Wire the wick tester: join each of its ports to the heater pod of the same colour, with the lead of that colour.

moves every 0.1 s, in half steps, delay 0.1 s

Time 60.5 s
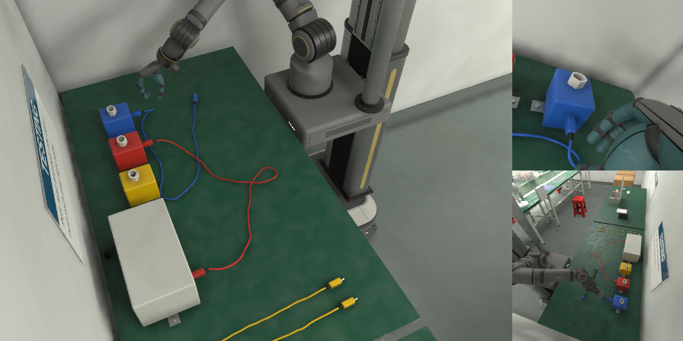C550 R426711501497597478401500513024t513521604i518558605m503558605e505646567

R519500512500428500500e506572567
R519500512500428500500e501578558
R519502512502426501500
R518502514502426501500e492570536
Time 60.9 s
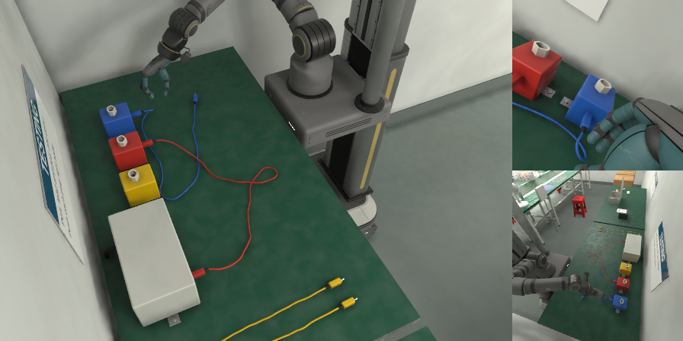C550 R430711503506597478404500473024t513521604i518558605m503558605e506656578

R519504512502426501500e490552520
R519502512500426500500e488538508
R519502512499426502500e485528500
R519502512499426502500e481518493
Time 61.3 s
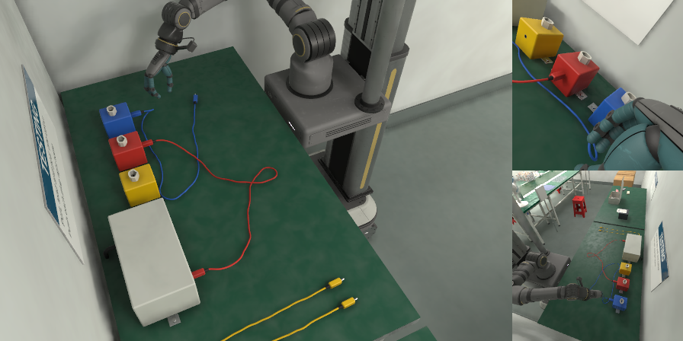C550 R433711505514598483423500437024t513521604i518558605m503558605e505666583

R520502510501426503500e477512487
R520502510502426501500e474504479
R520502510502426501500e472498474
R519502512500428500500e471492469
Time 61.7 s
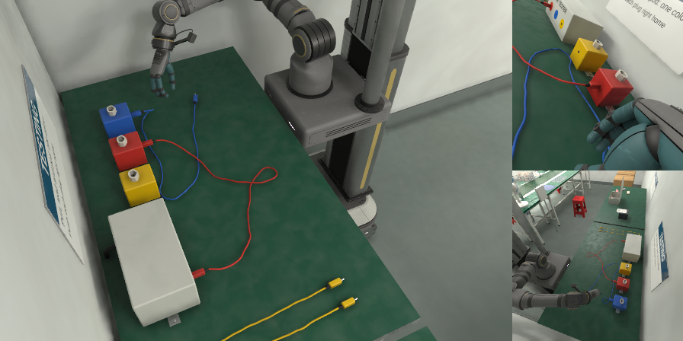C550 R437711507519598490455500411024t513521604i518558605m503558605e501668581

R522502511499428502500e471486465
R522502511499428502500e471482460
R522502511499426502500e468480455
R520500510500426500500
